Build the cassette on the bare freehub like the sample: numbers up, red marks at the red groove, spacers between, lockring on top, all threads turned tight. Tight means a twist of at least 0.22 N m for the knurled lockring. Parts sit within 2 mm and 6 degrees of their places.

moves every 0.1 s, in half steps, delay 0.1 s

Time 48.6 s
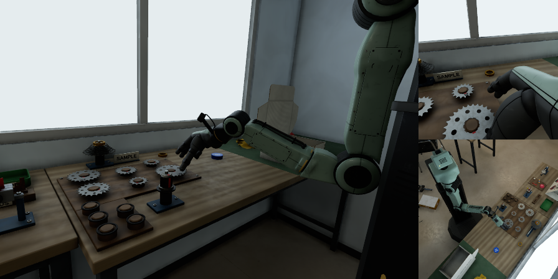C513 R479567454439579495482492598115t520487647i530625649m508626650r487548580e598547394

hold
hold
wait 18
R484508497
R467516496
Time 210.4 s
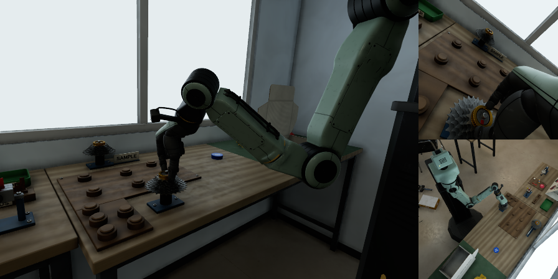C513 R475558402499600502447498585021t521529648i520583650m508554575r487552568e569544391

Rt499500500i500501500
Rt500499500
Ri500500499
Rt501499500i500500499
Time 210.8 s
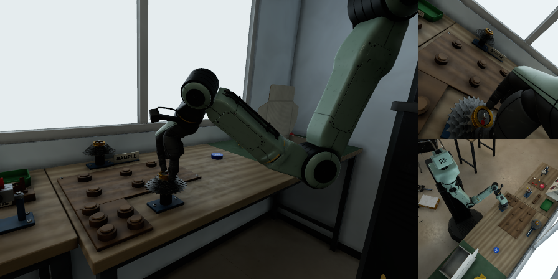C513 R475558402499600502447498585023t519527648i519586650m508554575r487552568e568544391

Rt501496500i500503500
Rt501491500i500508500m500499506r500498505
Rt500492500i500508500m500498509r500497508
Rt499495500i500505500m500499510r500497508
Rt499499500m500500507r500499506
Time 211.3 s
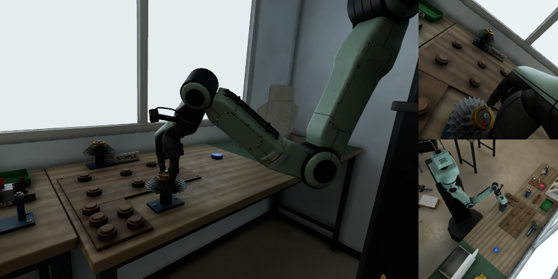C513 R475558402499600502447498585034t520520648i519593649m508552581r487550572e568544391

Rm500500505r500500504
Rr500500503
hold
hold
